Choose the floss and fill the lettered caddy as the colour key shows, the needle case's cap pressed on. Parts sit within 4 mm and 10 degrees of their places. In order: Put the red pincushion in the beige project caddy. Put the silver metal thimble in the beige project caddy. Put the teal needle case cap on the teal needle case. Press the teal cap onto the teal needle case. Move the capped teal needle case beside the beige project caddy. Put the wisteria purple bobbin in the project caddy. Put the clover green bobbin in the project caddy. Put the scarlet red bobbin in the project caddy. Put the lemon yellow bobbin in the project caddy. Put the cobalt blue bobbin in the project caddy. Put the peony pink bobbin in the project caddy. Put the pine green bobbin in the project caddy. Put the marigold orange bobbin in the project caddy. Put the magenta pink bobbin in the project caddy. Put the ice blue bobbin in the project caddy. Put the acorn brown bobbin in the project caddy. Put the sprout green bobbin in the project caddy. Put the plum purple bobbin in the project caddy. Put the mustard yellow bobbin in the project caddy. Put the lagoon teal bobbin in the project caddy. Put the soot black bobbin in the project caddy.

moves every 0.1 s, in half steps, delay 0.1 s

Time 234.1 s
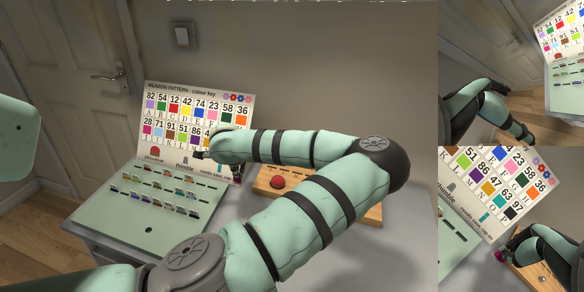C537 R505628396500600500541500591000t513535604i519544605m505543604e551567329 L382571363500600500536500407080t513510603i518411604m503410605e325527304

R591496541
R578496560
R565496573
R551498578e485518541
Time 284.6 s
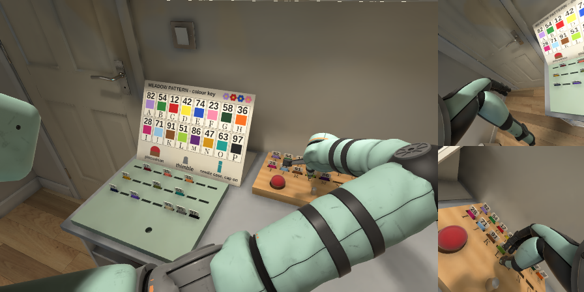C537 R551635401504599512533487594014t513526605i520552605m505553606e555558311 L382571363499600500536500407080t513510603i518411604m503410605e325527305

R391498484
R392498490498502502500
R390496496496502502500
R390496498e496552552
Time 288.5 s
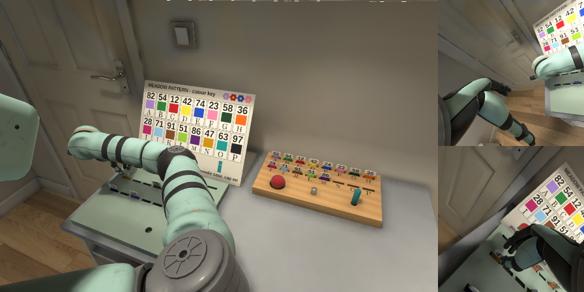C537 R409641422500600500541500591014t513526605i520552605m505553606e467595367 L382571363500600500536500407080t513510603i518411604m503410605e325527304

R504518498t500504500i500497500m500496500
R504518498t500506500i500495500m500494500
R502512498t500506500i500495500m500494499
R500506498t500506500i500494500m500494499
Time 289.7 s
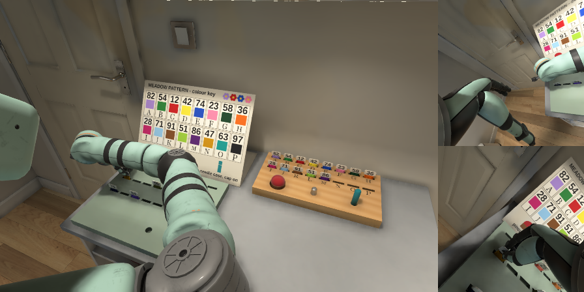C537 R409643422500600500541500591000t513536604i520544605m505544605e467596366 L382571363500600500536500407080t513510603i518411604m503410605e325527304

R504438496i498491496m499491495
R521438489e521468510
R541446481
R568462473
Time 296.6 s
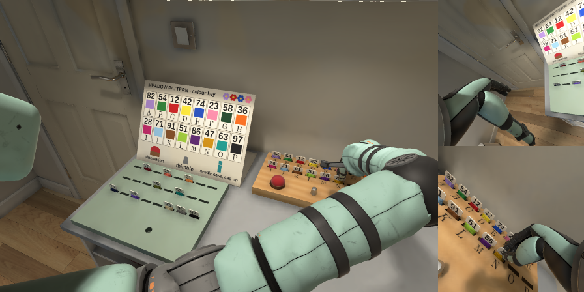C537 R581642403498599511541491591000t512534605i520545605m505544605e557565314 L382571363500600500536500407080t513510603i518411604m503410605e325527304

R500494498t500499500i500503500m500503500
R500492498t500498500i500503500m500503500
R498482496t500493500i500506500m500506500
R494472496
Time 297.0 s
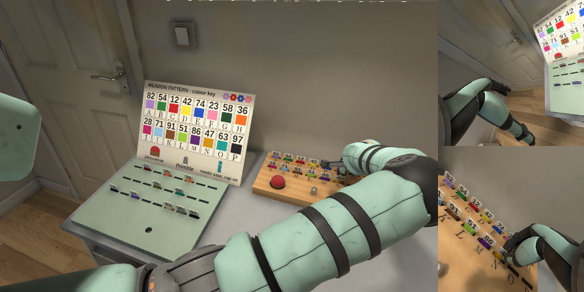C537 R581642403498599511541491591002t512532605i520547605m505547605e556565314 L382571363499600500536500407080t513510603i518411604m503410605e325527305

R476468494m501504500
R454468493t501498500
R428478491
R409488489498498500500
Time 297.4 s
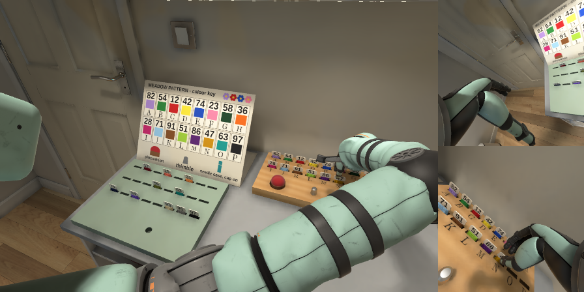C537 R574636402498599511541491591013t512526605i520552605m505552605e555559311 L382571363499600500536500407080t513510603i518411604m503410605e325527304

R399494489
R395496488498500500500
R394496490
R394496490496500502500
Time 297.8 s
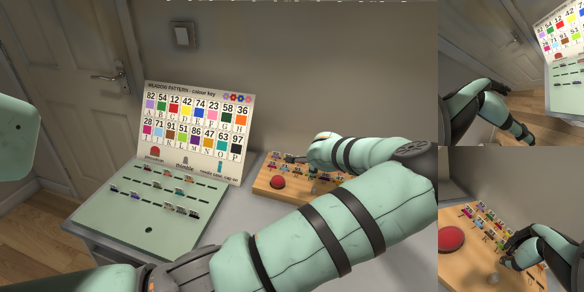C537 R552635400499600510540491591013t513526605i520552605m505552605e555557311 L382571363499600500536500407080t513510603i518411604m503410605e325527305

R394496490
R394496492496500500500
R394498494496500500500
R394498494496500500500
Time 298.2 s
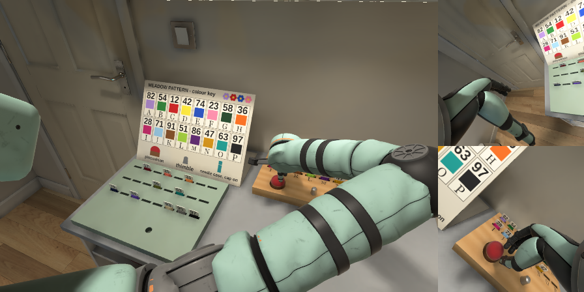C537 R532635399499600508541494591013t513526605i520552605m506552605e555561314 L382571363499600500536500407080t513510603i518411604m503410605e325527305

R394498496496500500500e490558559
R394496496496500500500
R394496498496500500500
R394498498496500500500
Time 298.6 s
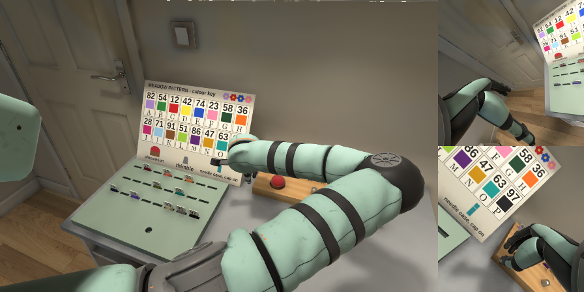C537 R509635399499600505541496591013t513526605i520552605m506552605e554573326 L382571363499600500536500407080t513510603i518411604m503410605e325527305

R394496498
R396496501498500500500
R396498503496500498500
R396498503
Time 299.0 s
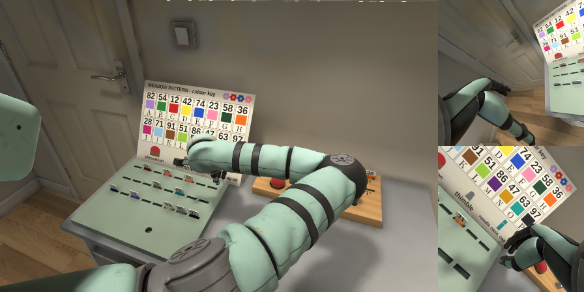C537 R486635399499600502541498591013t513526605i520552605m506552605e544586343 L382571363499600500536500407080t513510603i518411604m503410605e325527305

R404500503
R414504502498498500500
R432510501
R450516500
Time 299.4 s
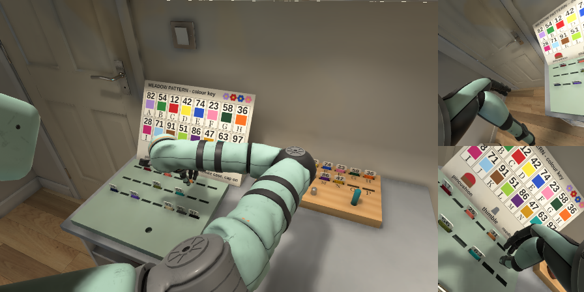C537 R465636400501600500541500591013t513526605i520552605m506552605e527591357 L382571363499600500536500407080t513510603i518411604m503410605e325527304

R470518500
R486514499
R496508498
hold
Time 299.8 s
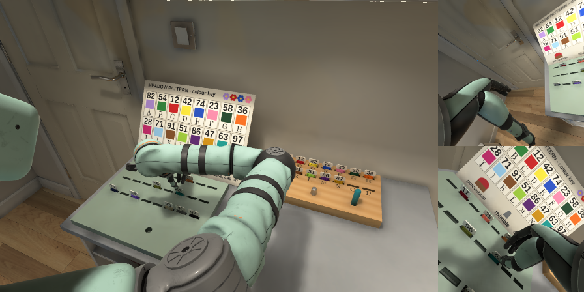C537 R457640401501600500540500591013t513526605i520552605m506552605e520594360 L382571363500600500536500407080t513510603i518411604m503410605e325527304

hold
hold
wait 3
R502498498
hold
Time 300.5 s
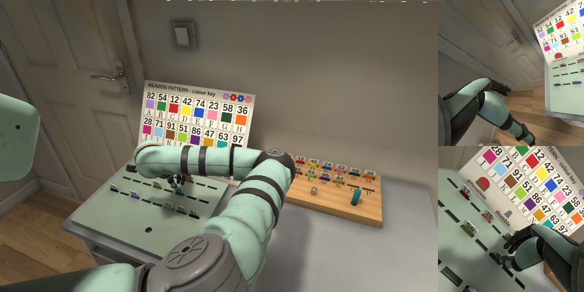C537 R457641401500600500540500592013t513526605i520552605m506552605e520595360 L382571363500600500536500407080t513510603i518411604m503410605e325527304

hold
hold
R498508496
R498518496500502500500t500503500i500498500m500497500
R498518496t500506500i500495500m500495500
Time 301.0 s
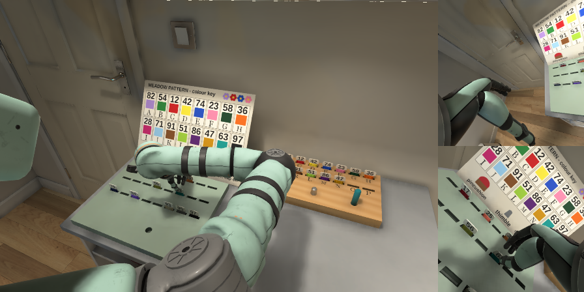C537 R457642401500600500540500592013t513526605i520552605m506552605e520596360 L382571363500600500536500407080t513510603i518411604m503410605e325527304

R500512498m500495500
R500506498t500505500i500495500m500495500
Rt500505500i500495500m500495500
R500498498t500505500i500495500m500495500
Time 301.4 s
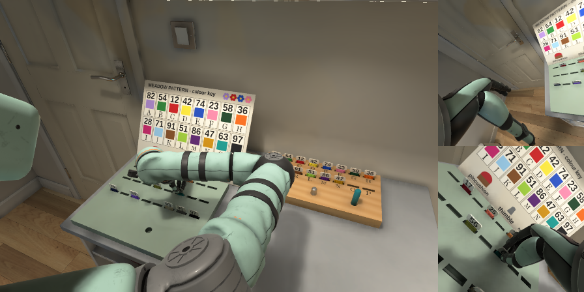C537 R457646401500600500541500591003t513532605i520548605m506547605e520598360 L382571363500600500536500407080t513510603i518411604m503410605e325527304

Rt500503499i499498499m500498499
Rt501510496i499496498m499496497
R500496498t502517492i498493496m499493495
R500484498t502518491i498492496m499492495
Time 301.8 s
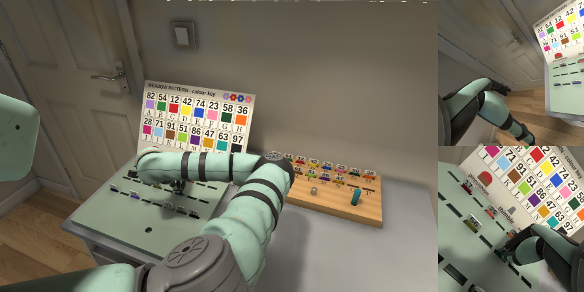C537 R457646401500600500541500591000t513534605i520545605m505544605e520598360 L382571363500600500536500407080t513510603i518411604m503410605e325527304

R500468498t502518492m499491496
R500450496t502517493i498492497m499492496
R504436496
R524436498
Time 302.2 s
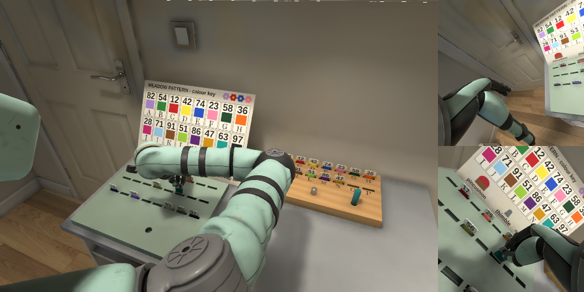C537 R457640401500600500541500591000t513536604i520545605m505544605e520594360 L382571363500600500536500407080t513510603i518411604m503410605e325527304

R550446500
R578462498
R600478497
R608490498
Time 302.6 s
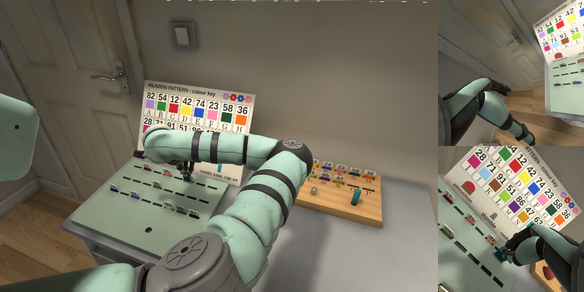C537 R467629400500600500541500591000t513536604i520545605m504544605e529586356 L382571363500600500536500407080t513510603i518411604m503410605e325527304

R610494498
R608496498
R608496498
R608496498
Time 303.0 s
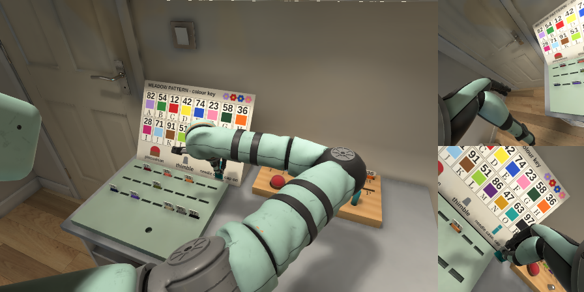C537 R495628400500600500541500591000t513536604i520545605m504544605e549578335 L382571363500600500536500407080t513510603i518411604m503410605e325527304

R609496496
R609496496
R608496498
R608496498t501517493i498491496
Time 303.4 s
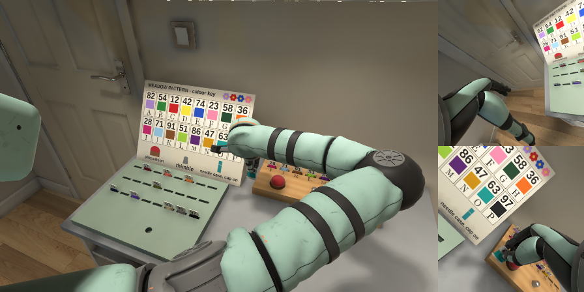C537 R516628400500600500541500591000t513536604i520545605m504544605e554569322 L382571363500600500536500407080t513510603i518411604m503410605e325527305

R606496498
R606496498
R608496498
R608496498
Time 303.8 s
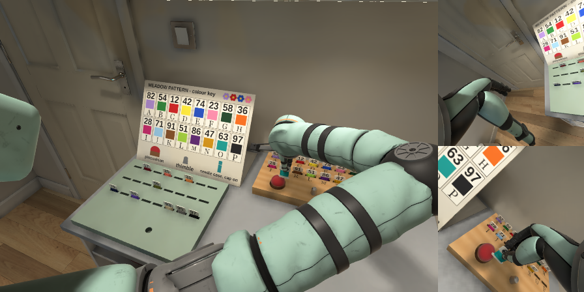C537 R543628400500600500541500591000t513536604i520545605m504544605e554556311 L382571363500600500536500407080t513510603i518411604m503410605e325527305

R607496496
R607496496
R607496496
R602496497
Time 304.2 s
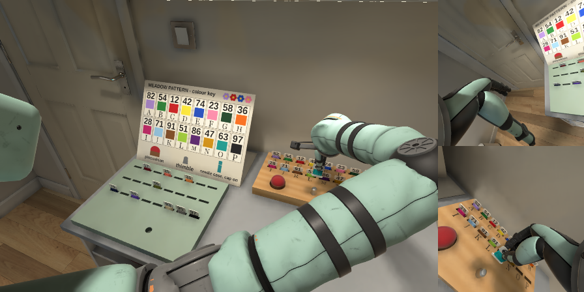C537 R564628399500600500541500591000t513536604i520544605m504544605e554555309 L382571363500600500536500407080t513510603i518411604m503410605e325527305

R592498497
R576502497
R558506498
R536510497500502498500
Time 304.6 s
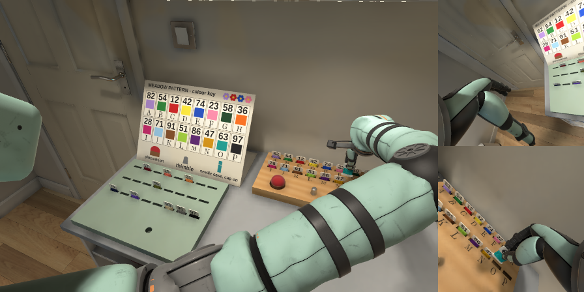C537 R585628399499600500541500591000t513536604i520544605m504544605e555559311 L382571363500600500536500407080t513510603i518411604m503410605e325527305

R520510497
R508504497
hold
hold
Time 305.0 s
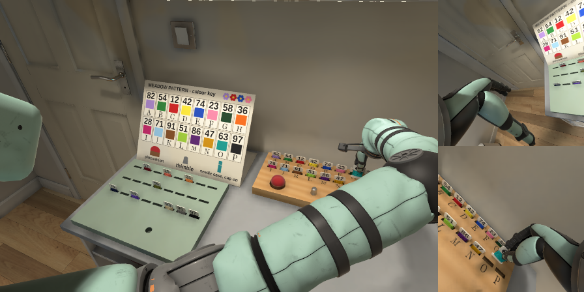C537 R591631399500600500542500591000t513536604i520544605m504544605e556562313 L382571363500600500536500407080t513510603i518411604m503410605e324527304

hold
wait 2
R496496498
hold
hold
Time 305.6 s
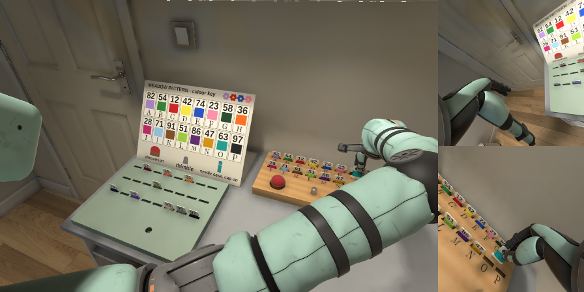C537 R590631399500600500542500591000t513536604i520544605m504544605e556562313 L382571363499600500536500407080t513510603i518411604m503410605e325527304

hold
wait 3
R498504496506496498500
R496516494510494497500
R496522494510494497500
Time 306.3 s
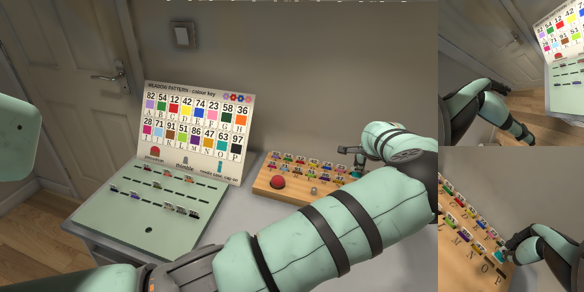C537 R590632399501600503540497591000t513536604i520544605m504544605e556562313 L382571363500600500536500407080t513510603i518411604m503410605e325527304

R498522494510494497500
R498520494
R498516496
R498514498
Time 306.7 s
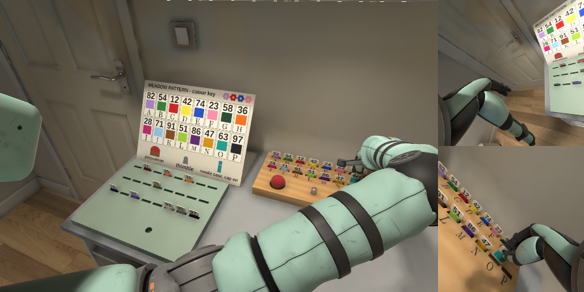C537 R590638398503600508537492592000t513536604i520544605m504544605e556563312 L382571363499600500536500407080t513510603i518411604m503410605e325527304

R498512498
R500510498
R500508498
R498506498t500517492
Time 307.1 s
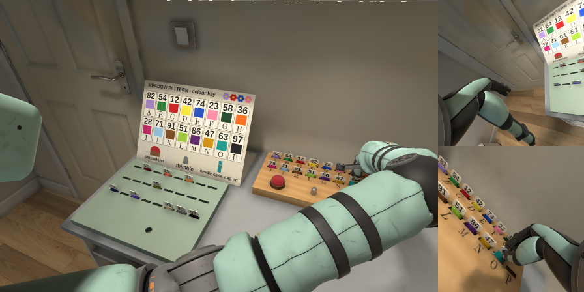C537 R590642398502600508537492592000t512536604i520544605m504544605e557564313 L382571363499600500536500407080t513510603i518411604m503410605e324527305

R498504496
hold
R498498498
hold
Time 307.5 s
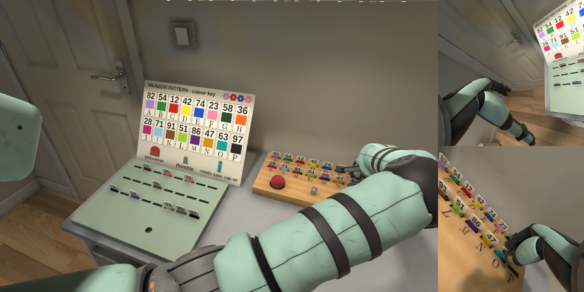C537 R590643398503600508537492592000t512536604i520544605m504544605e557565313 L382571363499600500536500407080t513510603i518411604m503410605e325527304

hold
Rt501513495i498493497m500494497
R498498498t500504498i499498499m500498499
Rt500499500i500501500m500501500
Rt500499500i500501500m500501500
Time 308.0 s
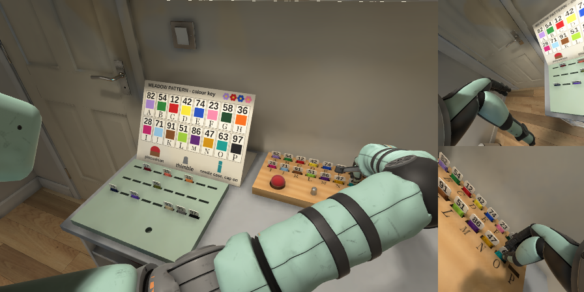C537 R590643398503600508537492592000t512535604i520545605m505544605e557565314 L382571363499600500536500407080t513510603i518411604m503410605e325527304

R500492498t500499500i500502500m500502500
R500490498t500498500i500502500m500502500
R498482496t500494500i500506500m500506500
R494472496t500493500
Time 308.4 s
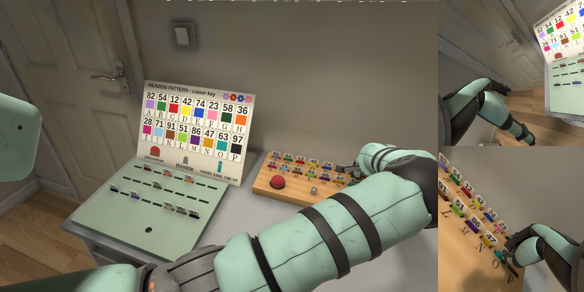C537 R590642398503600508537492592004t512532604i520548605m505548605e557564313 L382571363499600500536500407080t513510603i518411604m503410605e325527304

R480466497
R460464495t501497500m501502500
R434474491
R413486488498500500500
